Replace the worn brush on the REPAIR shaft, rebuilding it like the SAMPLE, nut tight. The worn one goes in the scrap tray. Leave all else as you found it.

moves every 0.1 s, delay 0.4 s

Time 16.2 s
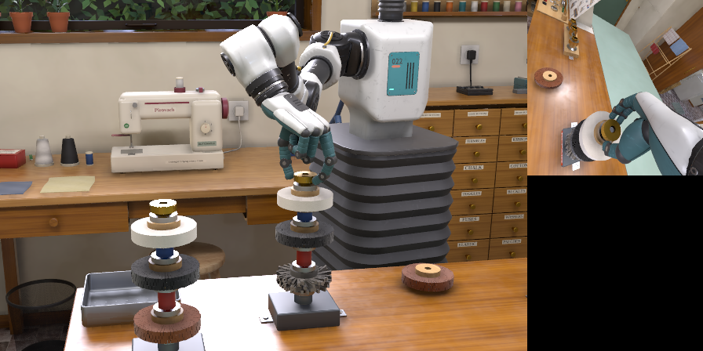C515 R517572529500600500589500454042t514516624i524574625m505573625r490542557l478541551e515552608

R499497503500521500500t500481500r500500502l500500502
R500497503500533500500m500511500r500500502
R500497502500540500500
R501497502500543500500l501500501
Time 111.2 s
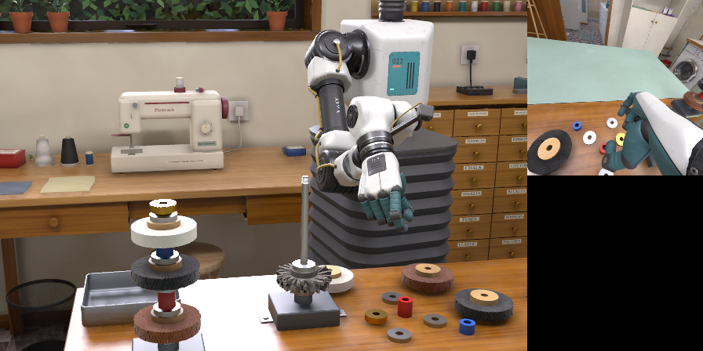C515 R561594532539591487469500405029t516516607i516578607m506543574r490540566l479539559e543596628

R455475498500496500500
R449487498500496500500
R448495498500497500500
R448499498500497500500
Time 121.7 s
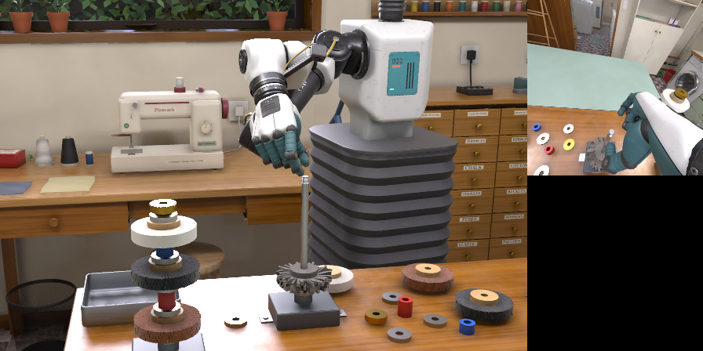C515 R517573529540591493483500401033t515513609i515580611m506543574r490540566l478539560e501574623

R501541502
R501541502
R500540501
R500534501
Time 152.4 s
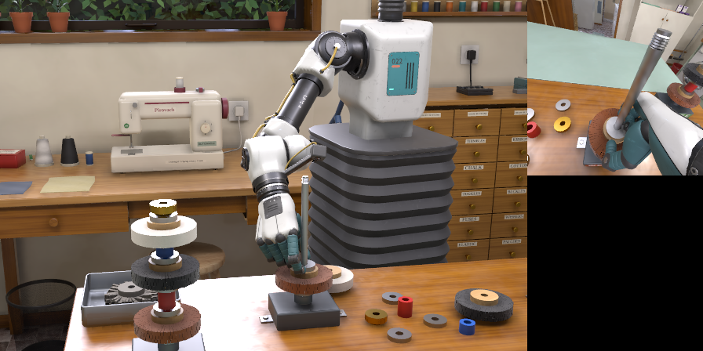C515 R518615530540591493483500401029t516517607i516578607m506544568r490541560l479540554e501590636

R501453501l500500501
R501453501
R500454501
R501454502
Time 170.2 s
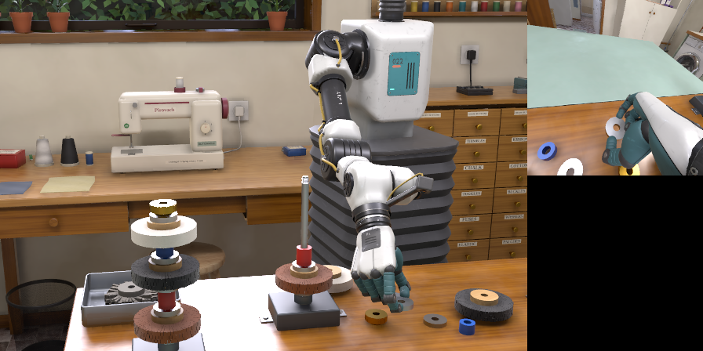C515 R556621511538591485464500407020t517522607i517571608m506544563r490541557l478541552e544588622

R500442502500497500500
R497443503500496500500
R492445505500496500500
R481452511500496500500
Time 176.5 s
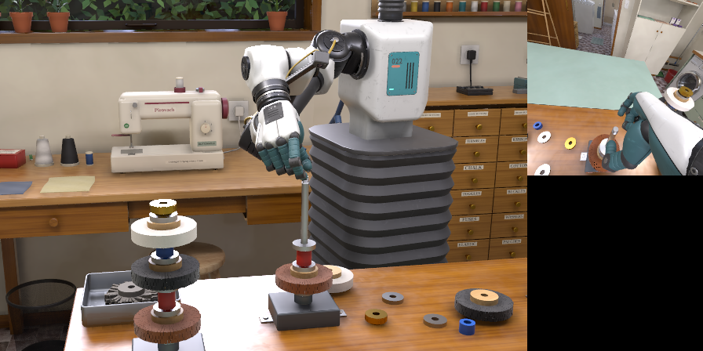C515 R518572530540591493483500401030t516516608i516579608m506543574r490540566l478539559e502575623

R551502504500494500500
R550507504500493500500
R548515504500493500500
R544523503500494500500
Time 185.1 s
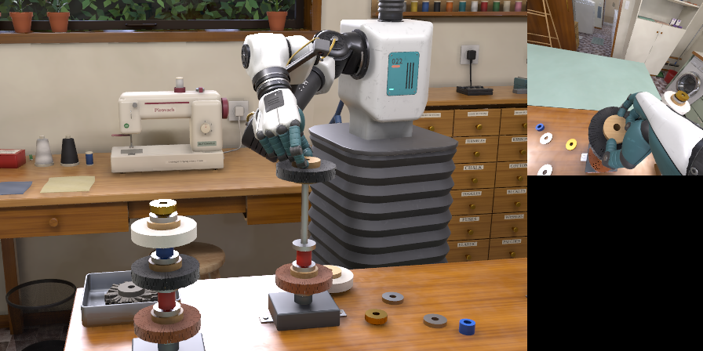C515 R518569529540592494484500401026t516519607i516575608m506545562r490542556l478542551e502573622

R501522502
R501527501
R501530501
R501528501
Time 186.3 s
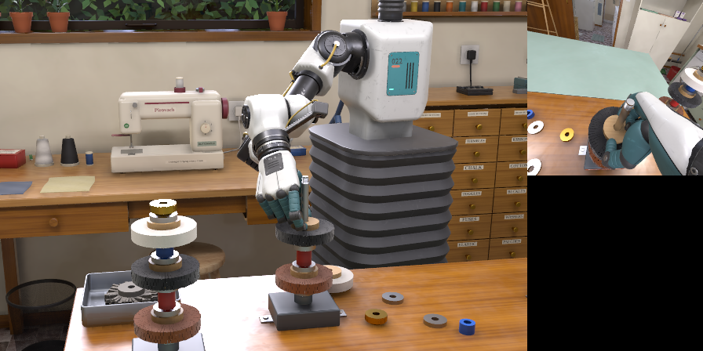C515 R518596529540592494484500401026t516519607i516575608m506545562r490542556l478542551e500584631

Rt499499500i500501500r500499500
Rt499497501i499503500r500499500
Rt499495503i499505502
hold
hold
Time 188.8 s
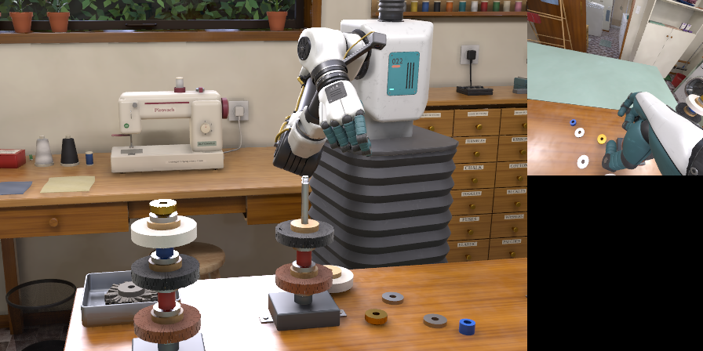C515 R547568542541591495489499401029t516516607i516578607m506544574r490540566l479539559e520584621

R504549503500497500500
R503549502500497500500
R504550502500497500500
R504549502500497500500
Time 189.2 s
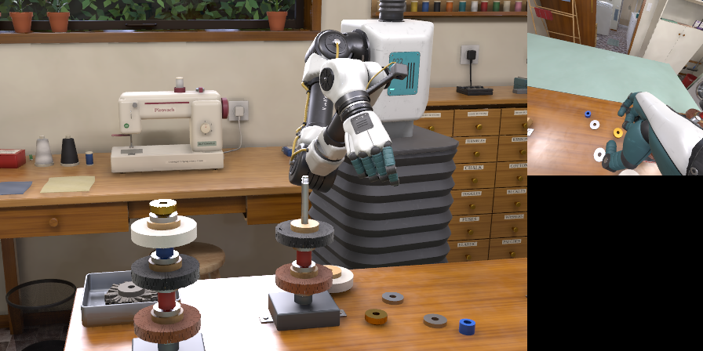C515 R558583546541591498495500400029t516516607i516578607m506544574r490540566l479539559e527595629

R503546502500497500500
R503542502499498500500
R502532502499499500500
R502522502500499500500
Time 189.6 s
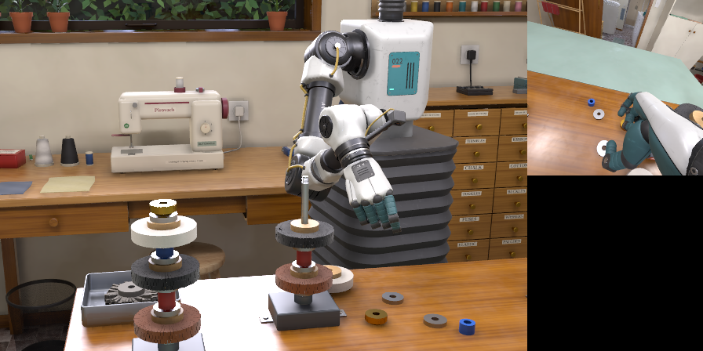C515 R559605547541591500500500400029t516516607i516578607m506544574r490540566l479539559e526603639

R501510502
hold
hold
hold
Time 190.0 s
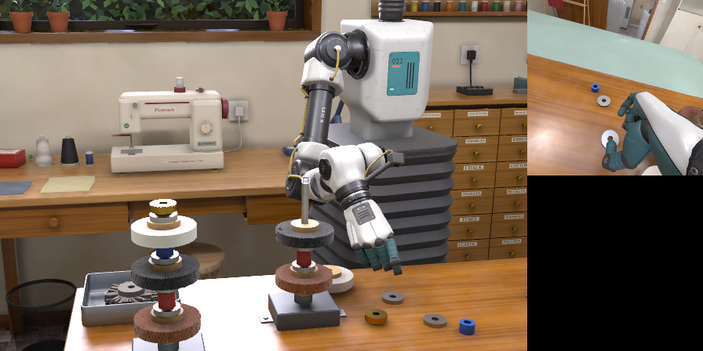C515 R560624547541591501503500400029t516516607i516578607m506544574r490540566l479539559e526607646

R501498501
R501504501
R501515501
R501521501
R501519501
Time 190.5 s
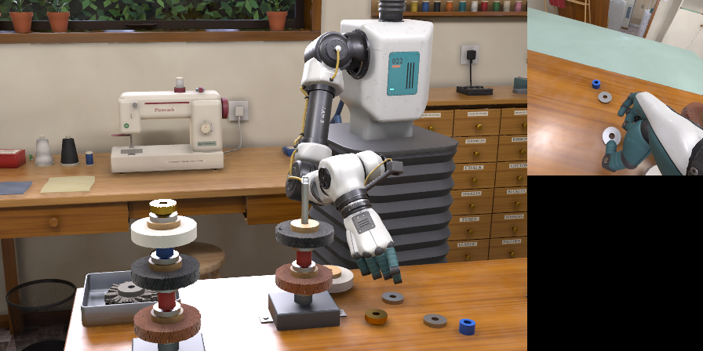C515 R560627547541591502504500400029t516516607i516578607m506544574r490540566l479539559e526608647

R501515501
R501511501
R501507501
hold
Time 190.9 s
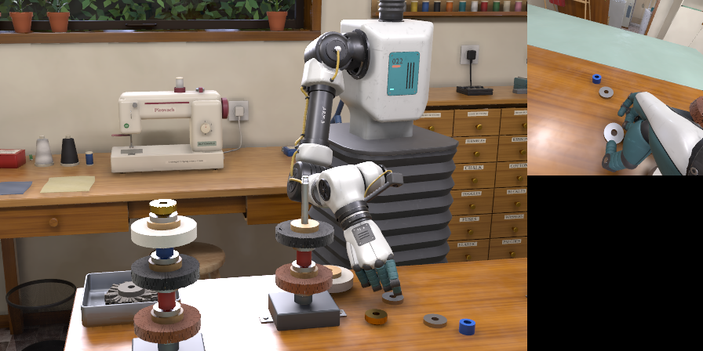C515 R560634547541591502504500400029t516516607i516578607m506544574r490540566l479539559e527609648

R500499502
Rt501505500i501494501
Rt501504500i500499500
Rt501506499i501495499m500500498r500500498l500500499
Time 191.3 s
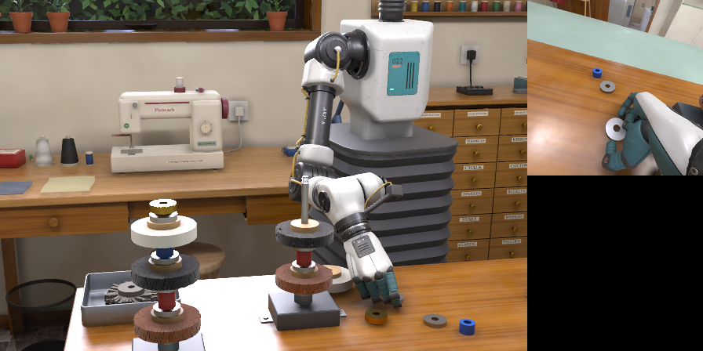C515 R560639547541591502504500400029t516516607i516578607m506544574r490540566l479539559e528610649

Rt501510498i501491497m500500497r500500497l501500497
Rt500502500i500496500m500500501r500500501l500500501
Rt500499500i500499500m500500501r500500501l500500501
Rt500504498i501494498m500500499r500500499l500501500
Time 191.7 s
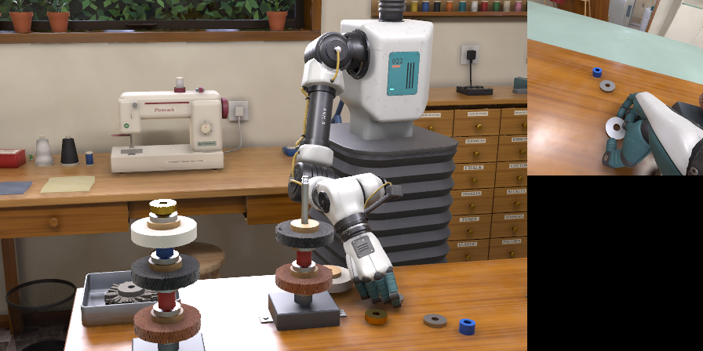C515 R560639548541591502504500400024t516520607i516575608m506544574r490540566l479539559e528610649

Rt501510497i502490496m500500497r500500497l501501497
Ri502490496m500500497r500500497
Rt501513496i502488496m500500497r500500497l501501498
Rm500500497r500500497l500500498
Rm500500497l500500498
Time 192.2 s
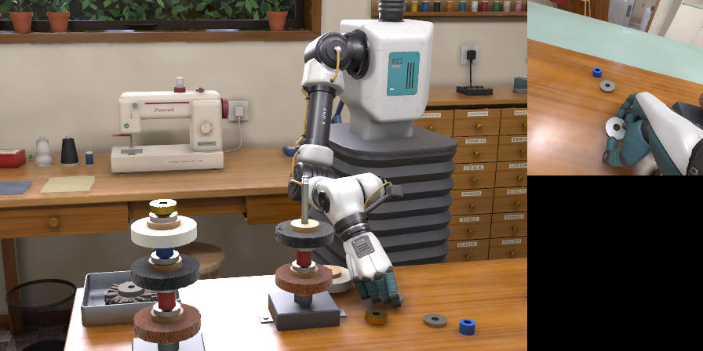C515 R560639548541591502504500400020t517522606i517572607m506544573r490540565l478539559e528610649

Rm500500497r500500497l500500498
R501496501
R501486501m500500497r500501497l500501498
R501473500
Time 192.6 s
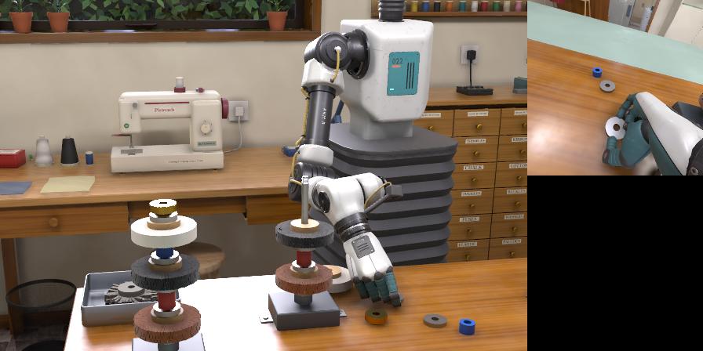C515 R560639547541591502504500400020t517522606i517571607m506544569r490540561l479540555e528610649

R500461500
R499454501i502487496m500501498r500501499l500501499
R498448501500502500500
R498444500500503500500
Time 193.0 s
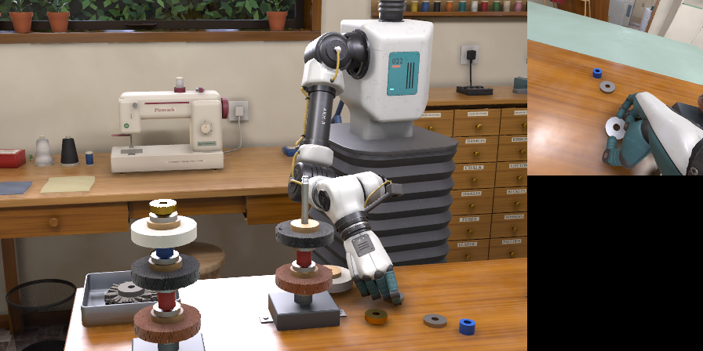C515 R560637548541591502504500400020t517522606i517571607m506544566r490541558l478541553e528609649

R498443500500503500500r499501499
R498442500500503500500
R498443500500503500500
R497444500500503500500
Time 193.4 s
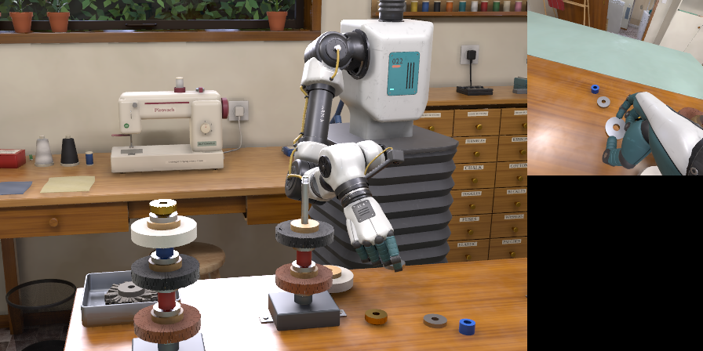C515 R560618547541591501503500400020t517522606i517571608m506545563r490542557l478542552e526606644

R494443499500504500500
R489446497500504500500
R479452492500504500500
R467462487500504501500
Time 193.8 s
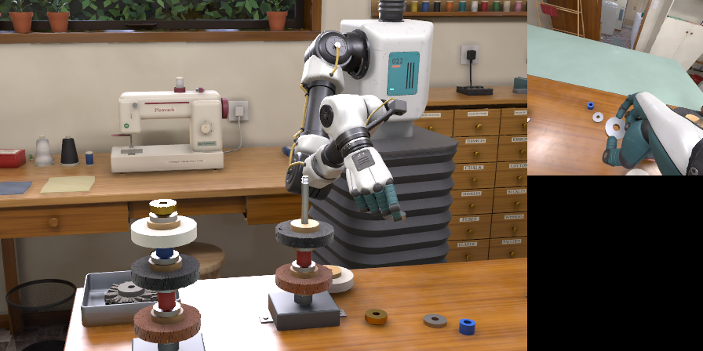C515 R558595547541591499498500400020t517522606i517571608m506545563r490542556l478542551e526600635

R457476483500504500500
R452488482500503500500
R450495481500503500500
R451498481500503500500
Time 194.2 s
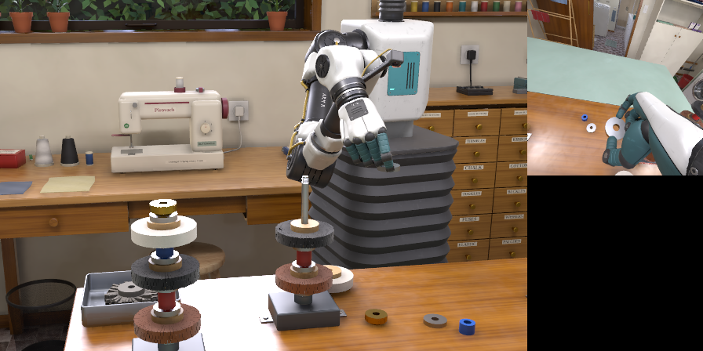C515 R553573544541591496492500400020t517522606i517571608m506545563r489542556l478542551e524589624

R458502483499503500500
R467505487499503500500
R480510493
R491512498
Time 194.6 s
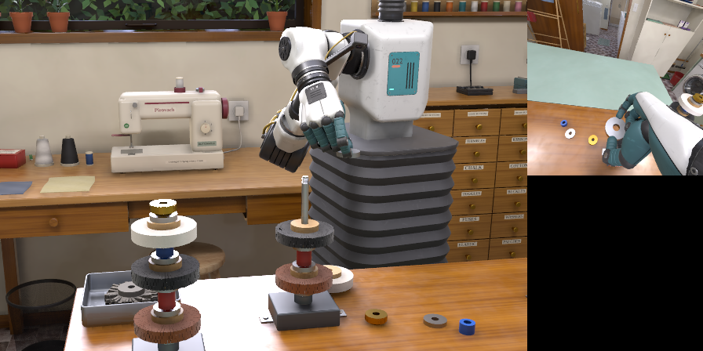C515 R533567536540591495487501401020t517522606i517571608m506545563r489542556l478542551e510578621

R498509500
hold
hold
hold
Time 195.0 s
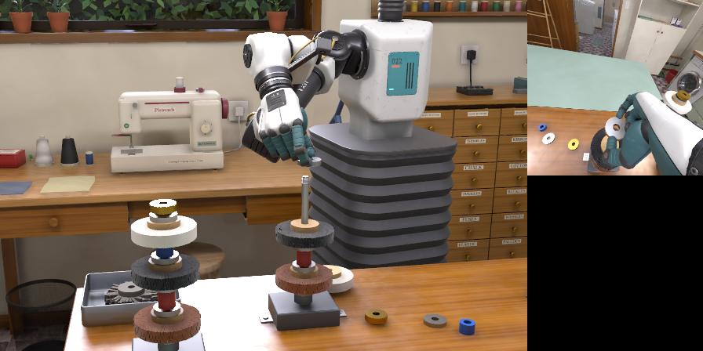C515 R518569530541591494484500401020t517522606i517571608m506545563r489542556l478542551e502574622

R501499502
R501501502
R500502502
R501503502
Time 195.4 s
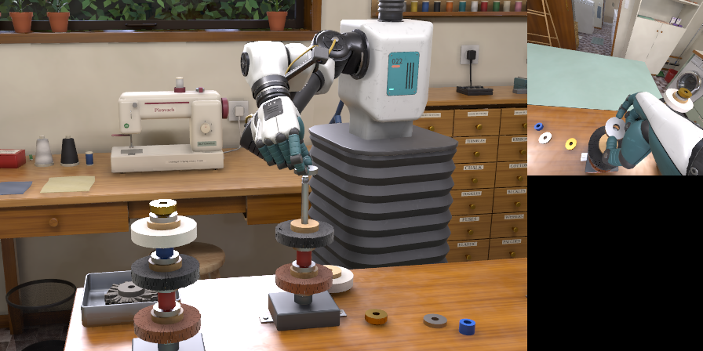C515 R517572529540591493483500401020t517522606i517571608m506545563r489542556l478542551e501575623

R501503502
R501504502
R501503502
R501500501
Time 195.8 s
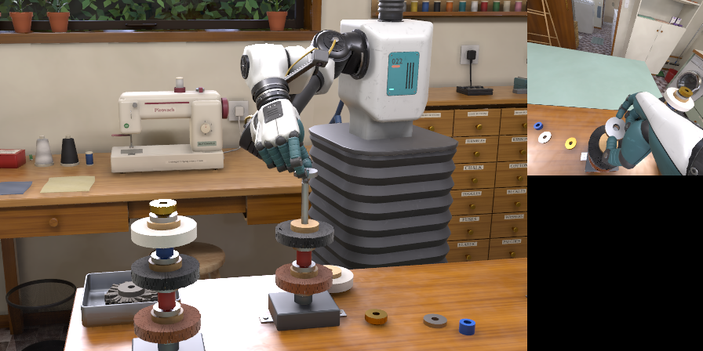C515 R517574529540591493483500401020t517522606i517571608m506545563r489542556l478542551e501575624

hold
hold
hold
R501507502
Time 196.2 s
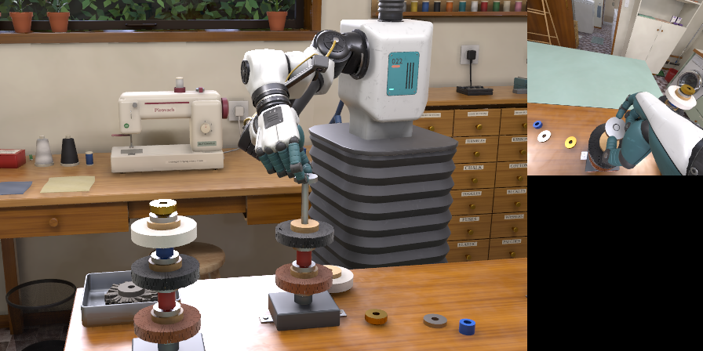C515 R517576529540591493483500401020t517522606i517571608m506545563r489542556l478542551e500576625

R501518502
R500526502
R501529501
R501526501
R501521501
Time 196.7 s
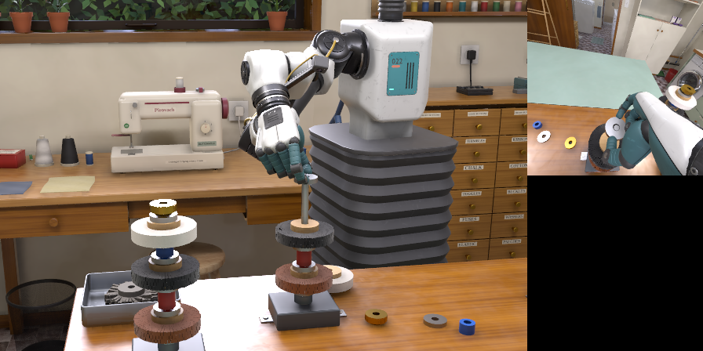C515 R517577529540591493483500401020t517522606i517571608m506545563r489542556l478542551e500577625

R501515502
R501509502
R500503501
R500500501
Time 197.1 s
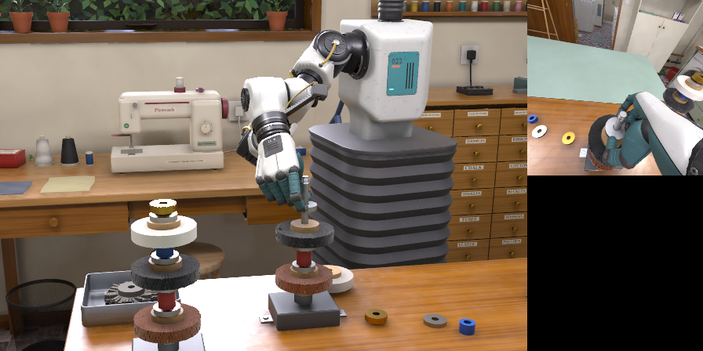C515 R517589529540591493483500401020t517522607i517571608m506545563r489542556l478542551e499582629

hold
R501498502
Rt501510498i501490496
Rt500503499i500496499
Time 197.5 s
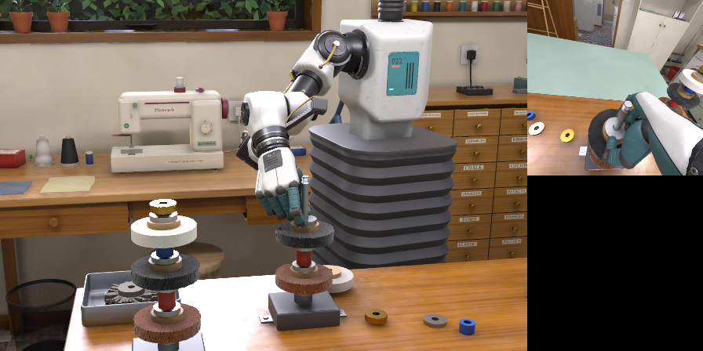C515 R517594529540591493483500401020t517522607i517571608m506545563r489542556l478542551e499584631

Rt500499500i500501500
Rt499497500i500503500
Rt498495500i500505500
Rt497494501i499507500m500499505r500500503l501498503
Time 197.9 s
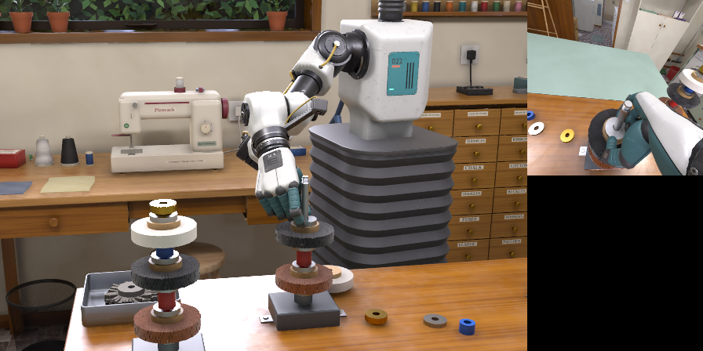C515 R517594529540591493483500401020t517522607i517571608m506545563r489542556l478542551e499584631

Rt500496500i499504500m500498507r500499504l500499503
Rt501499500m500499508r500498507l500499504
R501496501m500500506r500500504
R501489501m500501504r500500503
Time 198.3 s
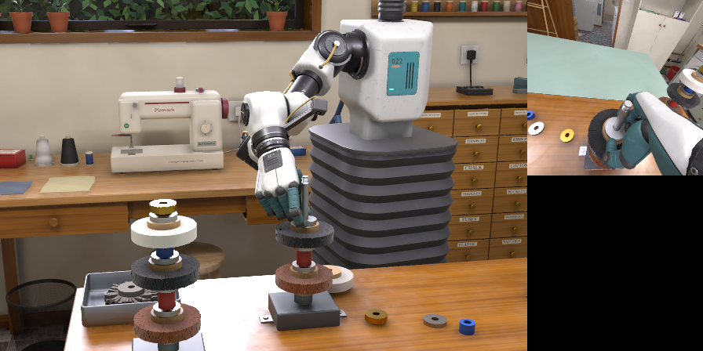C515 R517594529540591493483500401026t516518607i517575608m506545563r490542556l478542551e499584631

R501479501r500500502l500500502
R500468502m500500501r500500502
R501461502r500500502
R501457502l501500501
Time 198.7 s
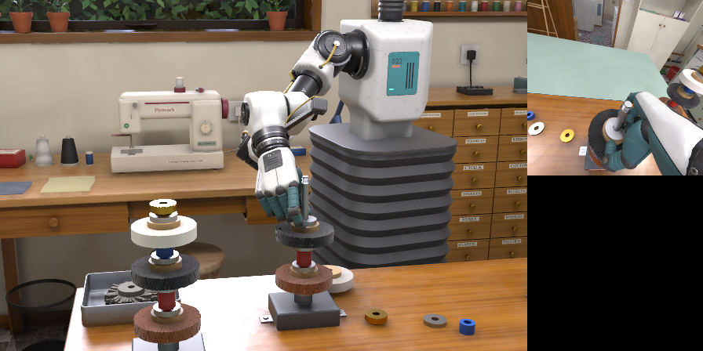C515 R517594529540591493483500401029t516516607i516578608m506543572r490541563l478540556e499584631

R504457501t500505500i500496500r500499502l501499502
R516462498r500499501
R531471495i501495500
R544482493t500501499i500498499
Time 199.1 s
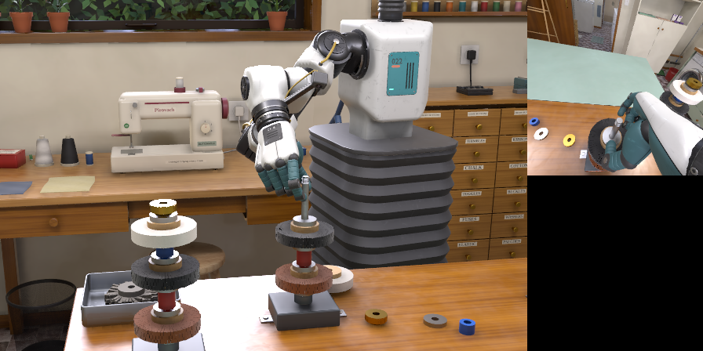C515 R517581529540591493483500401029t516516607i516578608m506543574r490541565l478540558e499579627

R551492492t501505498i501495498m500500498r500500498l501500499
R554498491t500499499i500498499m500500501r501500500l501500500
R554501491t500503499i501494499m500500499r500500498l500500499
R551509492t500499500i500499500m500500501r500500501l500500501
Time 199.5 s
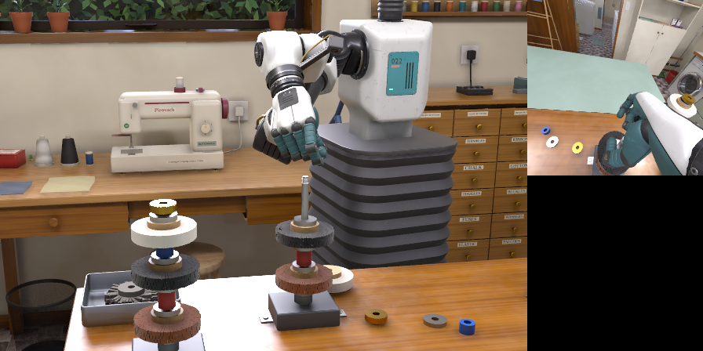C515 R526567528540591493483500401022t516521607i517573608m506543574r490540566l478539559e508574619

R549518492t501505499i501495499m500500498r500500498l500500499
R542529493t500499501i499503501m500500501r500500501l500500501
R535538495
R528545496
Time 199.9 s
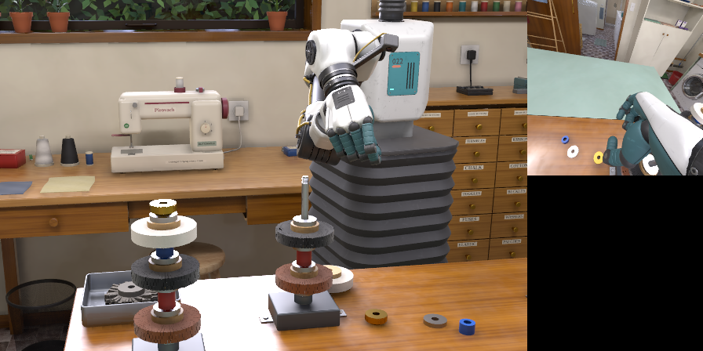C515 R549567523540591493483500401018t516523605i517568606m506543573r490540565l479539559e530575613

R524547497
R523548497
R522548497
R522548497
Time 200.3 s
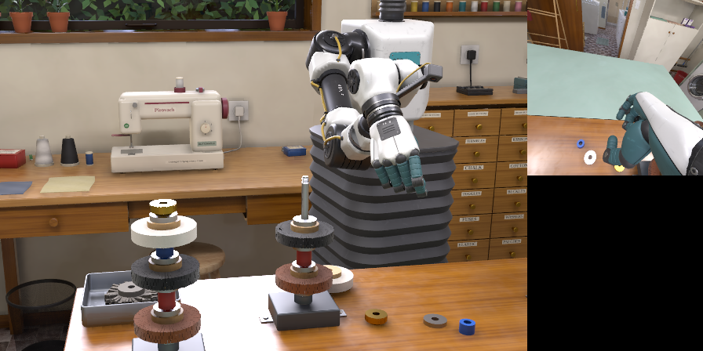C515 R566581520540591494483500401019t516523606i517570607m506543574r490540566l478539559e545579615

R522547498
R521546498
R519543498
R515533498
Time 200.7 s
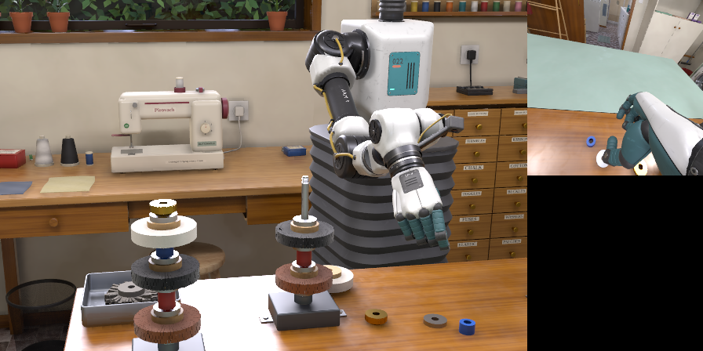C515 R575603518540591494484500401019t516522606i517571607m506543574r490540566l478539560e551586621

R511523499
R506509500
hold
hold
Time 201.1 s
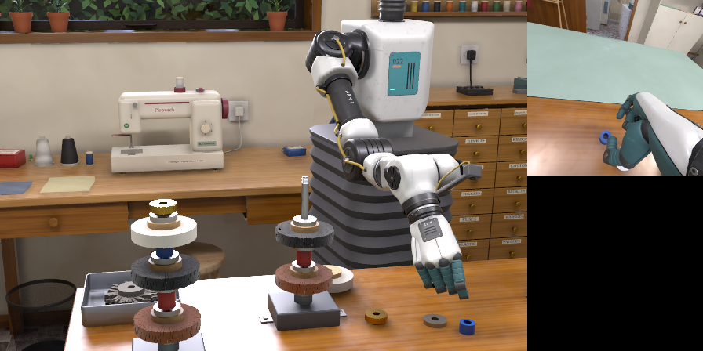C515 R584623517540591494484501401019t516522606i517571607m506543574r490540566l478539560e557588624

R500498502
R500500502
R500508501
R500516501
R500516501
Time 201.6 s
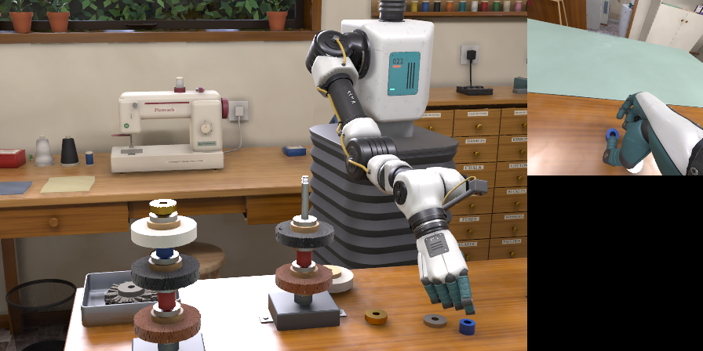C515 R586627516540591493483500401019t516522606i517571607m506543574r490540566l478539560e558587624

R500513501
R501510501
R501508502
R501504502
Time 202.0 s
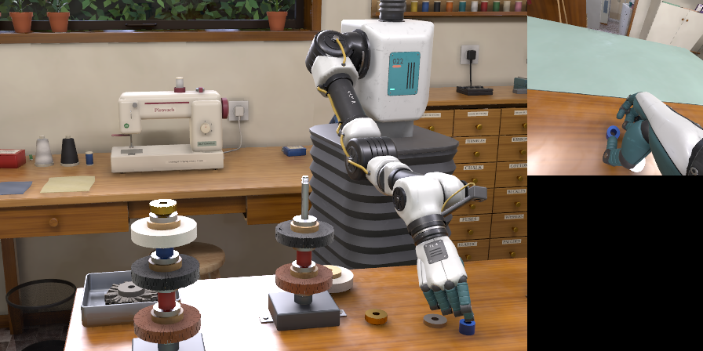C515 R586631516540591493483500401019t516522606i517571607m506543574r490540566l478539560e558587624

hold
hold
Rt501506500i501495500
Rt501505500i500499500
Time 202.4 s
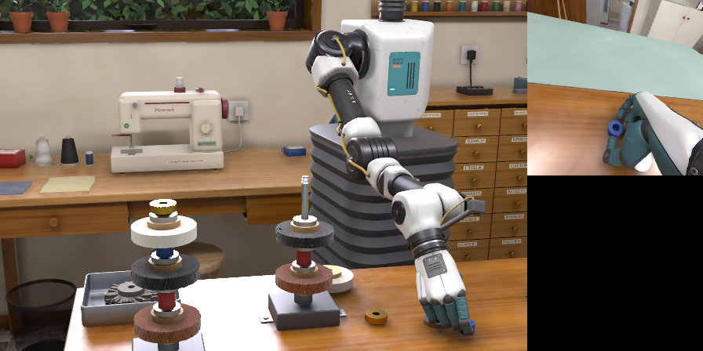C515 R586637516540591493483500401019t516522606i517571607m506543574r490540566l478539560e559587623

Rt501505499i501496499m500500498r500500499l501500499
Rt500507500i500495501m499500500r500500501l501500500
Rt500501500i500496501m500500501r500500501
Rt500497500i500499500m500500501
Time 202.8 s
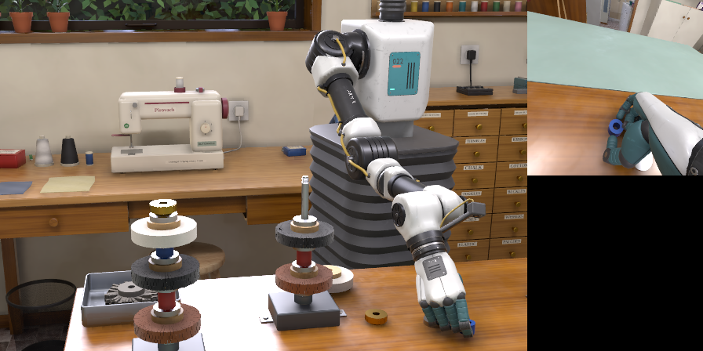C515 R585637516540591493483500401015t517525606i517569607m506543574r490540566l478539560e559587624

Rt500501498i501495497m500500499r500500498l500500499
Rt501508496i502491495m500500497r500500497l500500497
Rt501511496i502491496m500500497r500500497
Rm500500497r500500497l501500497
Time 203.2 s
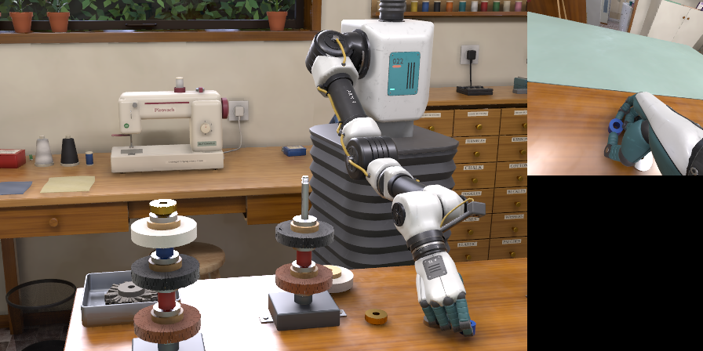C515 R586637516540591493483500401011t517529607i517566608m506543574r490540567l479539560e559587624

Rt501512495i502488495m500500497r500500497
Rm500500497r500500497l501501498
Rt501512495m500500497r500500497l500500498
R500496501
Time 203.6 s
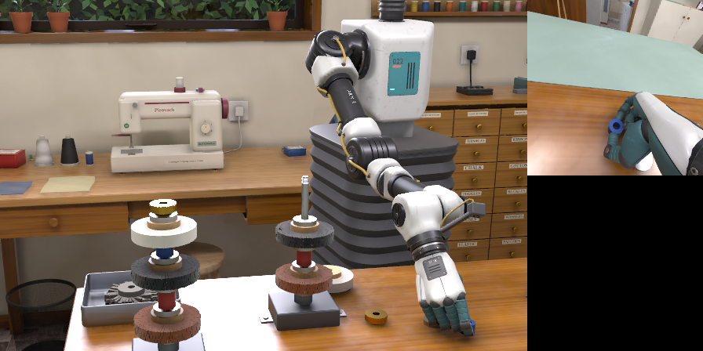C515 R586637516540591493483500401010t517528606i518565607m506543571r490540563l479539557e559587624

R500486501m500500497r500501497l500500498
R500474501
R499463502m500500497l500501498
R495455503
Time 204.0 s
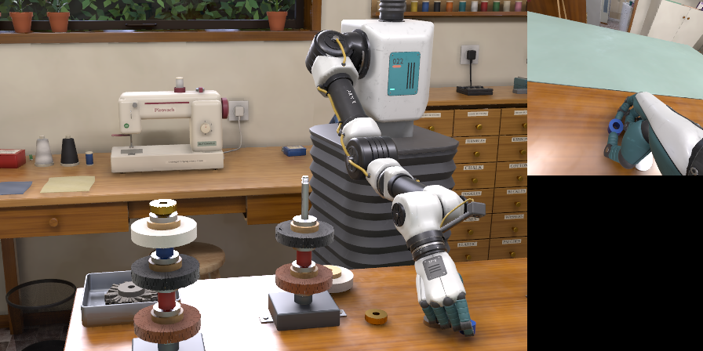C515 R586637516540591493483500401010t518529606i518565608m506543567r490540560l479540554e559587624

R488450504m500501498r499501499l500501499
R482449505
R479450505
R479449505m500501500r500501499l500501499
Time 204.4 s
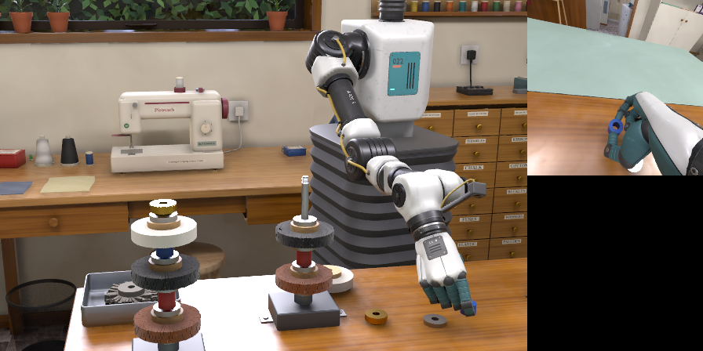C515 R585626516540591493483500401010t518529606i518565608m506543564r490541558l479540552e558588624

R479449505
R479450506
R478449506
R477449506
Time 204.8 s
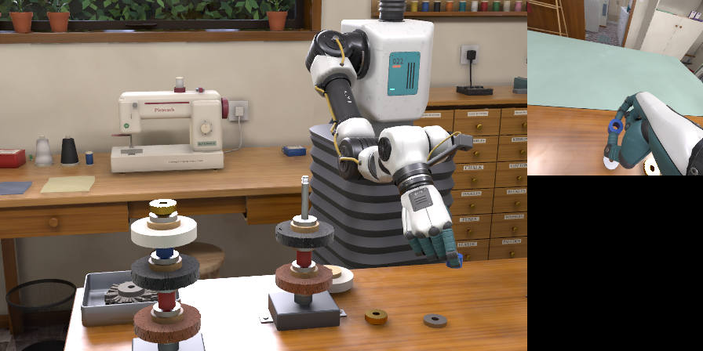C515 R577605518540591493483500401010t518529606i518565608m506544563r490541557l478541551e554587622

R474452506
R468457507
R461465509
R455474511
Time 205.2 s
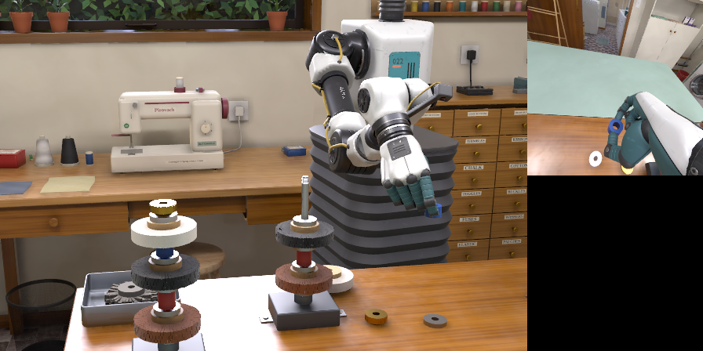C515 R567584520540591493483500401011t518529606i518565608m506545563r490542556l478542551e548582618

R451484511
R450492511
R448497512
R450499512
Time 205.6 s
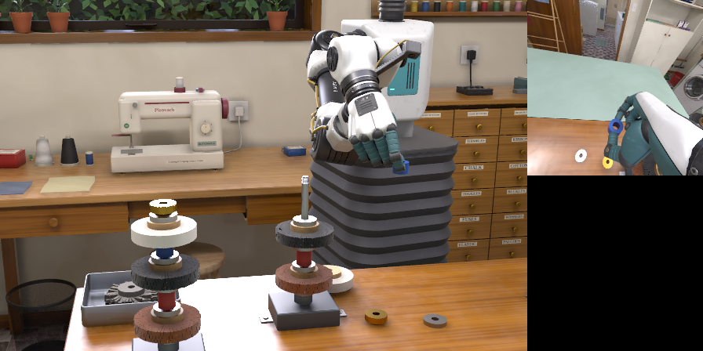C515 R552568523540591493483500401011t518529606i518565608m506545563r490542556l478542551e538575613

R457502510
R467505508
R480510505
R491513503
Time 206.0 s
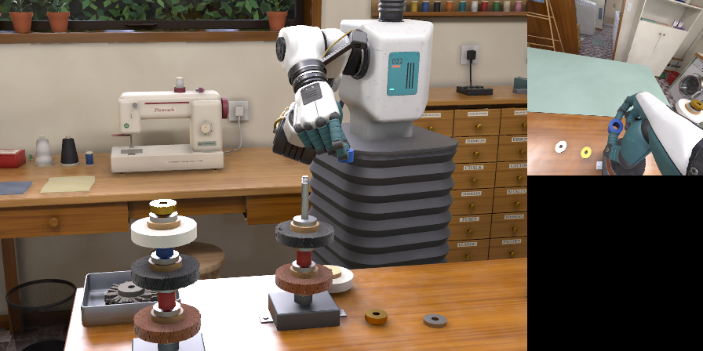C515 R530566527540591493483500401011t518529606i518565608m506545563r490542556l478542551e518574615

R498508502
hold
R501498502
hold
